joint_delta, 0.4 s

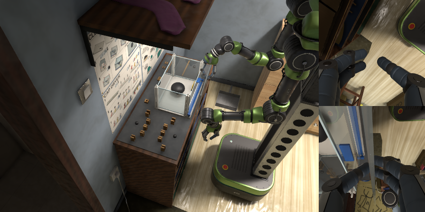R joints -22 -4 122 5 -73 -153, 457 -6 1049, -2 39 -92, -100 -6 -1, 0, tips 0 -9 145, 12 8 147, -12 8 146. L joints 11 -9 88 8 -110 18, 340 267 789, 10 9 -99, -87 -47 -13, 17, tips 0 18 145, 12 -16 147, -12 -17 147. Torso joints 759. Base. Camera 327 1165 2105, 24 -60 -76, -93 -36 0

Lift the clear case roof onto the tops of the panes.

R500500503499498500501t500522488i500480489m500481491 L560591394668495790501t500500500i500500500m500500500 B500500500
